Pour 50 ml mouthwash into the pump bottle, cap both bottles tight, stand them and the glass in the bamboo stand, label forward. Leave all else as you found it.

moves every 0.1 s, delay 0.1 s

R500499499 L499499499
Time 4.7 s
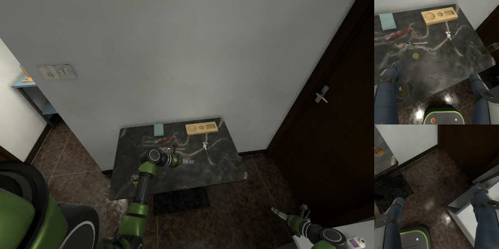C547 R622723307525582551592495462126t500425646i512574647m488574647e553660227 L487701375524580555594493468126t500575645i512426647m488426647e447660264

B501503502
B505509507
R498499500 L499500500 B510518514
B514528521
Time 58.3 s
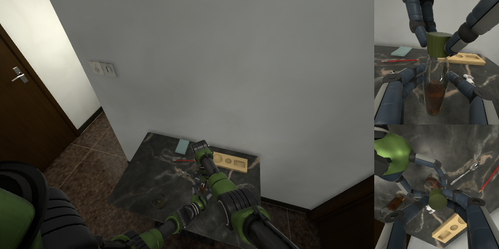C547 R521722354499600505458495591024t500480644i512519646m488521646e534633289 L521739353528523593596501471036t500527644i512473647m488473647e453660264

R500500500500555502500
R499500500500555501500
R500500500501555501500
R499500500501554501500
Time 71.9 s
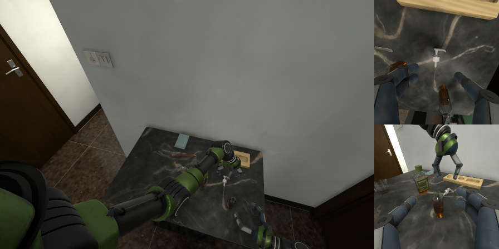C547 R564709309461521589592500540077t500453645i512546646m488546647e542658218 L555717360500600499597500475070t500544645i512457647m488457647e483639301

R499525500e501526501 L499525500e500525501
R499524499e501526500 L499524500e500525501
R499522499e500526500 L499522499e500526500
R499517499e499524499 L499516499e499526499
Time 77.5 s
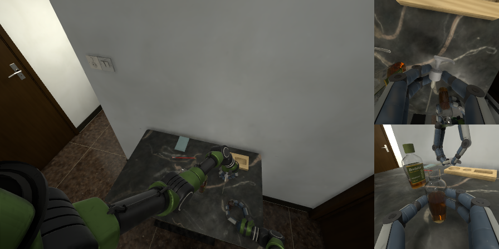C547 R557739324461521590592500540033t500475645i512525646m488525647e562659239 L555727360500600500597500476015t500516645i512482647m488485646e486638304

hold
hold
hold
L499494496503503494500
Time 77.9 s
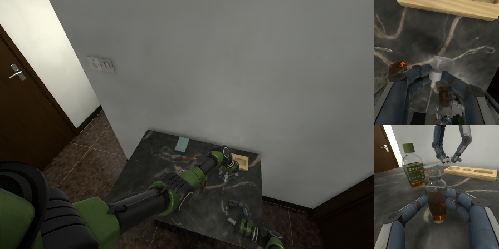C547 R557740324461521590592500540033t500475645i512525646m488525647e564658242 L555727360500600500597500476015t500516645i512482647m488485646e486637304

L500488491507507488500
L500482483514512481500
L500475477521515475500t500489496i500513495m500506498
L499470471526517471500t500487495i500515495m500508498
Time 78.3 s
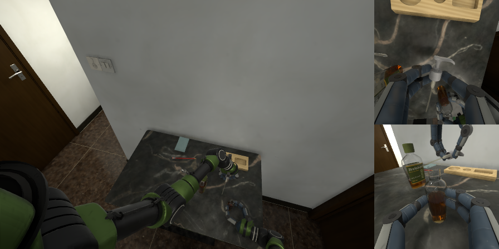C547 R557740324461521589592500540033t500475645i512525646m488525647e564658241 L556723357516598510594489466015t500516645i512482647m488485646e479645296

L498463466532518466500t500486494i500515494m500508497
R499498500 L498458461536518463500
R499495500 L497453457539518461500
R499491500 L496450455540517462500
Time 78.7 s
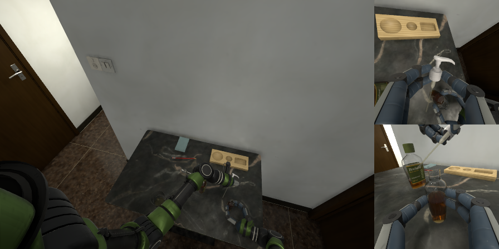C547 R557740324461521589592500540033t500475645i512525646m488525647e564658242 L557710346556575535575472440014t500515644i512482646m488486646e460657274

R499486499 L495448454541515462500
R499483499 L496452455540513464500
R500481499 L496462459536510467500
R500482500 L497476469528507474500
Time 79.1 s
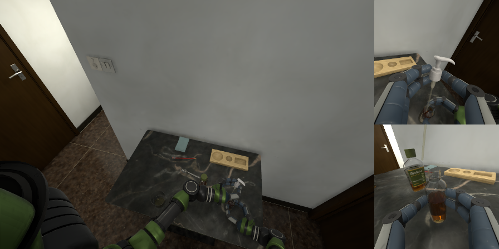C547 R557736324461521589591500540033t500475645i512525646m488525647e561659237 L556694333584530545553477418014t500515644i512482646m488486646e447660258

R500486500501500501500 L498491482
R500491500 L499501492507502493500
hold
hold
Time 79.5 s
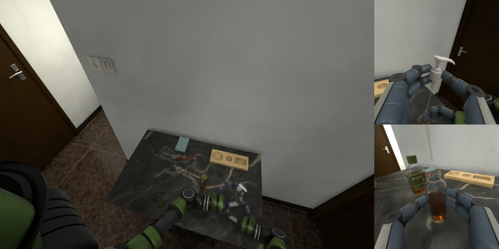C547 R557731324460521589591500540033t500475645i512525646m488525647e557660233 L556688325590499544543487411014t500515644i512482646m488486646e445660256

R499498499
hold
hold
L501502499
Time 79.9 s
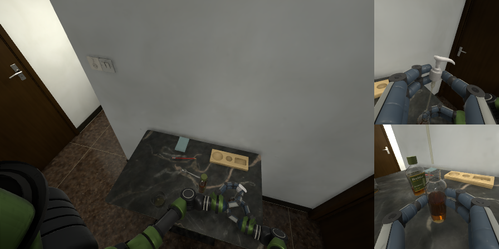C547 R557731324460520590591500540033t500475645i512525646m488525647e557660232 L556689325590498543543487411014t500515644i512482646m488486646e445660256

L502505498500500501500
L502511498
L500518498
L499527499
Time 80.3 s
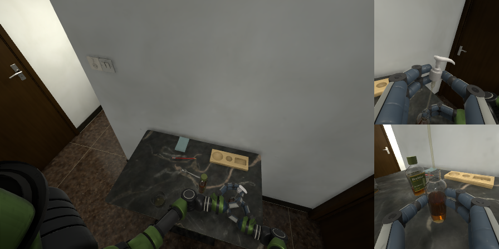C547 R557731324460520590591500540033t500475645i512525646m488525647e557660232 L557691325590499543543487411014t500515644i512482646m488486646e446660257

L499534499
L499538499500500501500
L500539500499500503500
L501536499499500508500
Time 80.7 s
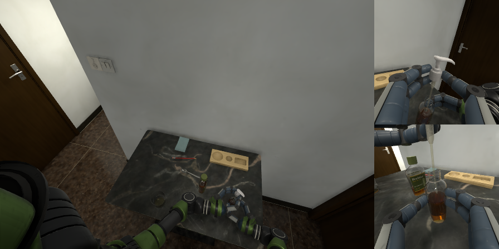C547 R557731324460520590592500540033t500475645i512525646m488525647e557660232 L556703325590500543543487411014t500515644i512482646m488486646e449660261

L501530499499500512500
L501521499499500512500
L500512500499499508500
hold
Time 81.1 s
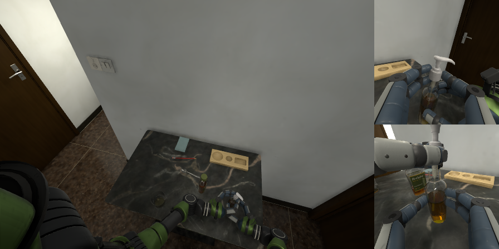C547 R557731324460521590591500540033t500475645i512525646m488525647e557660232 L557712325590509543544491411014t500515644i512482646m488486646e452660264

L499504499499500502500t500487495i500516494m500507498
hold
L499503498499500501500
hold
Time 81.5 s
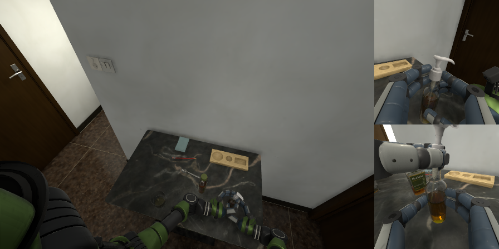C547 R557731324460521589592500540033t500475645i512525646m488524647e557660233 L557714325589512543544492411014t500515644i512482646m488485646e452660264

hold
L498502498m500510496
L498503498498500500500
hold
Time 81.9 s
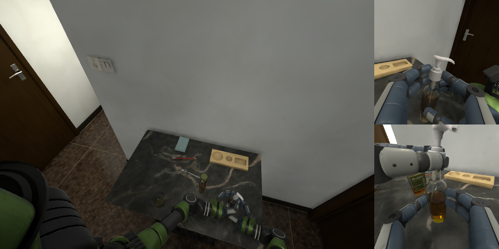C547 R557731324460520590591500540033t500475645i512525646m488524647e557660233 L557714325589513544545492411015t500515644i512482646m488484647e452660264

hold
hold
L498503498500500501500
L498504497
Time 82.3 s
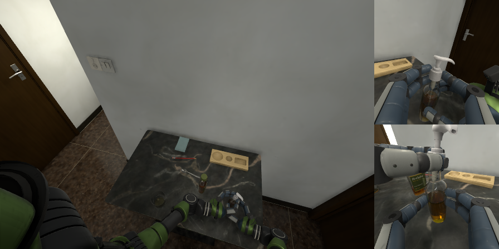C547 R557731324460521590591500540033t500475645i512525646m488524647e557660233 L557714325589513544545491411015t500515644i512482646m488484647e452660264

L498504497
L498504497
hold
L497503497
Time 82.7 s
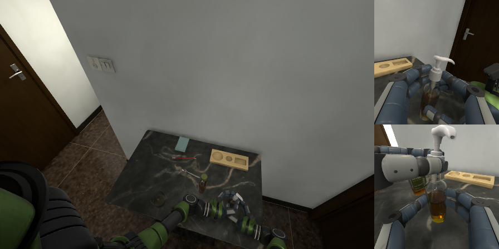C547 R557731324460520590591500540033t500475645i512525646m488524647e557660233 L557715325589513544545492411015t500515644i512482646m488484647e452660264

L497503497
L496503497
L496503497500500499500
L497503497501500497500
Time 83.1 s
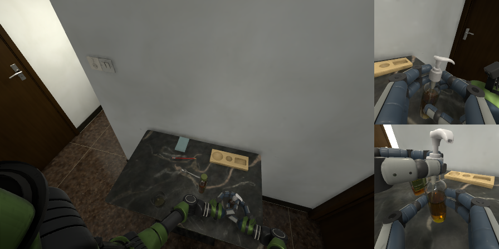C547 R557731324460520590591500540033t500475645i512525646m488524647e557660233 L557715325589513544545492411015t500515644i512482646m488484647e452660264

L498505498502501495500
L498506498502501494500
R500498500500500500500 L498506498502501494500
R500498500 L498505498502500494500
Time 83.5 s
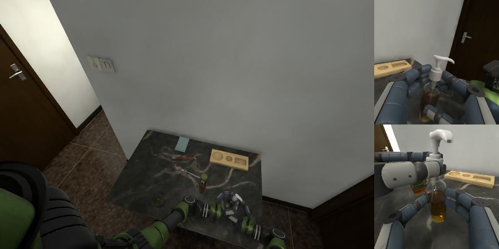C547 R557731324460521589591500540033t500475645i512525646m488524647e557660233 L557716325590506543543492410015t500516645i512482646m488484647e454659266

hold
L498504498
hold
L498503497500500500500
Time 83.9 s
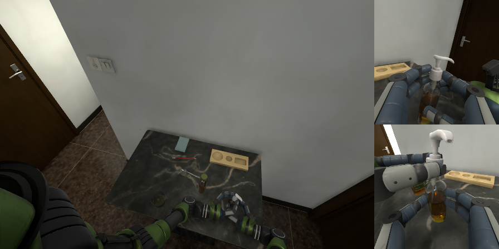C547 R557731324460521589591500540033t500475645i512525646m488524647e557660233 L557716325590501543543492410015t500516645i512482646m488484646e456659269

hold
hold
L498502498
L497500498
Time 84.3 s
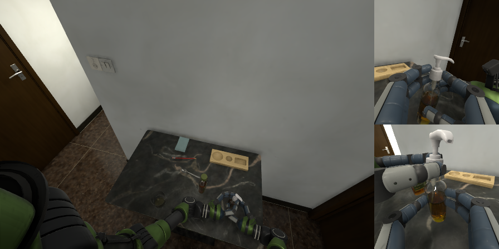C547 R557731324460521589591500540033t500475645i512525646m488524647e557660233 L557716325590501543543492410015t500516645i512482646m488484646e457659269

L497498498
L498497498
L498498498
hold
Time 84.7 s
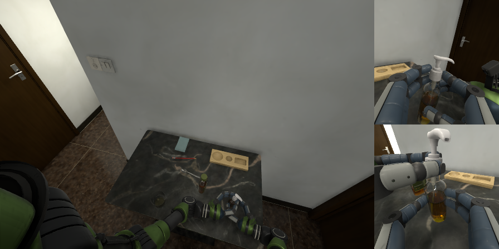C547 R557731324460520590591500541032t500475645i512525646m488524647e557660233 L557715325590501543543492410015t500516645i512483646m488484646e456659268

hold
hold
L499499498501499500500t500488496m500511496
L499499497
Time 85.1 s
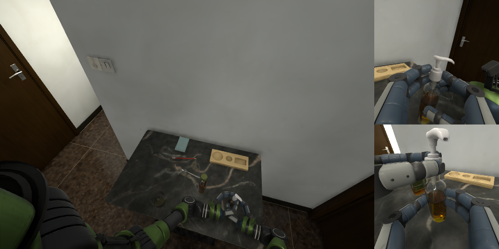C547 R557731324460520589591500541032t500475645i512524646m488524647e557660232 L556715325590501543543492410015t500516645i512483646m488484647e455659268

L499499497502499500500
L499500498
hold
L498501499500500499500
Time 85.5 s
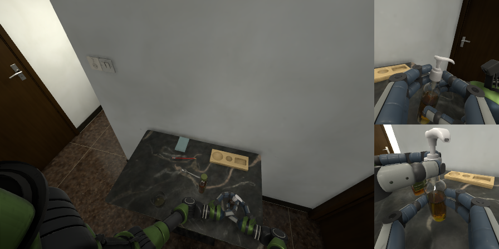C547 R557731324460520589591500541032t500475645i512524646m488524647e557660232 L556715324590501544544494410016t500516645i512483646m488484646e455659267

L498501498501500498500
L498502499501500497500
L499503498502500496500
L499504499503500495500
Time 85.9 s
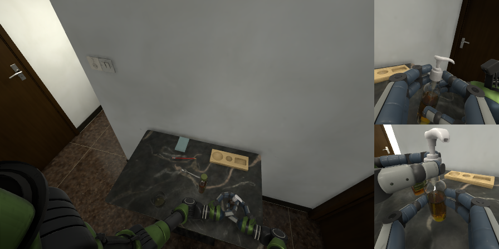C547 R557731324460521589591500541032t500475645i512524646m488524647e557660232 L556716324590498544544494410016t500516645i512483646m488484646e456659268

L499505498503500494500
L498504499503500494500
hold
L498502499501500498500
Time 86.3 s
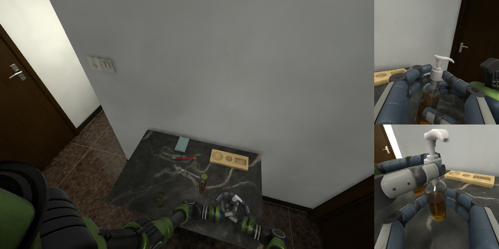C547 R557732324460521589591500540032t500475645i512524646m488524647e557660233 L556717324589491544543494410015t500517645i512483646m488485646e461657274

L498502498t500486494
hold
hold
L498499498
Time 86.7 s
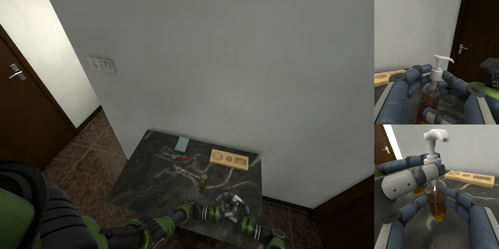C547 R557731324460521589591500540032t500475645i512524646m488524647e557660233 L556717324589488543543494410015t500516645i512483646m488485646e463656276

L499496498499500501500
L499493499497500505500
L500492499495500509500
hold
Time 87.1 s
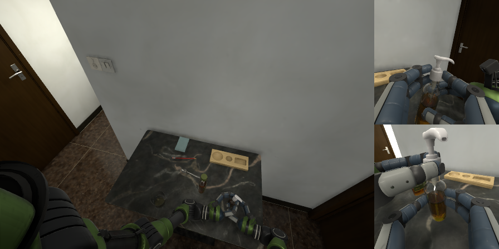C547 R557731324460520590591500540032t500475645i512524646m488524647e557660232 L556715324590492543543494410015t500516645i512483646m488485646e460657273

L499496499498500504500
L499499499
hold
hold
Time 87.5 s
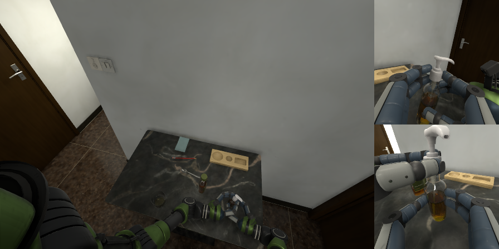C547 R557731324460520590591500540032t500475645i512524646m488524647e557660232 L557715324590498544543494410015t500516645i512483646m488484646e456659268

hold
hold
Lt500489496i500513495m500509496
Lt500492498i500511496m500507497
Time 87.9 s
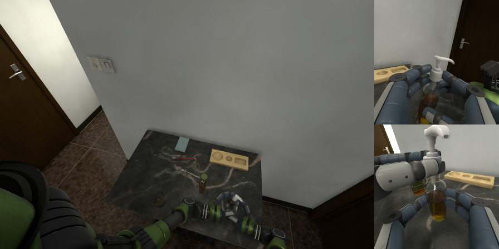C547 R557731324460520590591500540032t500475645i512524646m488524647e557660232 L556715324590498544543493410015t500516645i512483646m488484646e456659268

Lt500494499i500509497m500505498
Lt500495498i500507497m500504498
Lt500495499i500506498m500503499
Lt500496498i500505498m500502499
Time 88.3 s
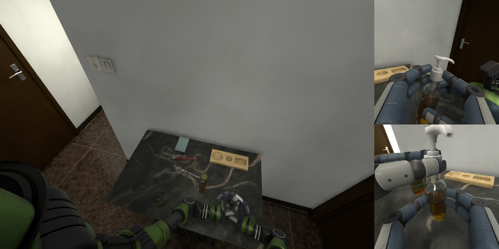C547 R557731324460520590591500540032t500475645i512524646m488524647e557660232 L557715324590498544543493410016t500517646i512483646m488484646e456659268

Lt500496499i500505499
Li500504499m500502499
Lt500497499
L500499499
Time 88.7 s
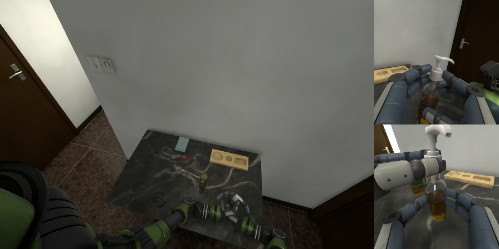C547 R557731324460520590591500540032t500475645i512524646m488524647e557660232 L557715324590498544543493410017t500517646i512482646m488483646e456659268

L500499498505500502500i500504499
L501499497510500504500m500502499
L500500496510500504500
L500501497507500503500
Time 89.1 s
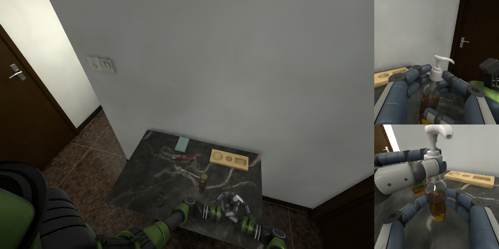C547 R557731324460520590591500540032t500475645i512524646m488524647e557660232 L557715324590497543544501410018t500517645i512482646m488483646e455659267

L499502498
L499502499
L498502500499500499500
L498501500499500498500
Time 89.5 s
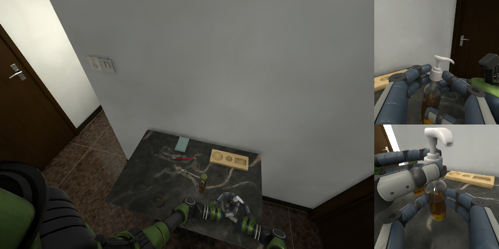C547 R557731324460520590591500540032t500475645i512524646m488524647e557660232 L557715323590497543543505410018t500517645i512482647m488483646e455659267

L498501500498500497500
L499502499499500497500
L499503499499500496500
L499503499499500495500
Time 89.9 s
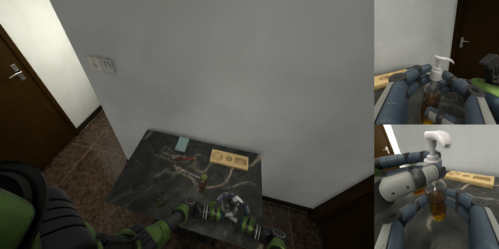C547 R557731324460520590591500540032t500475645i512524646m488524647e557660232 L557716324590495543544502410018t500517645i512482647m488483646e457659269

L499503499499501494500
L499502499500501494500
L499501500
hold
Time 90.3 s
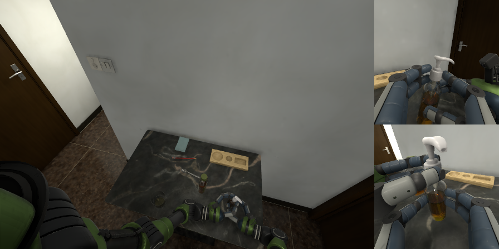C547 R557731324460520590591500540032t500475645i512524646m488524647e557660232 L556717324590489543543499410018t500517645i512482647m488482646e461657274

L499500499
hold
hold
Rt500520493i500485496m500485495 Lt500498499i500503499m500502499
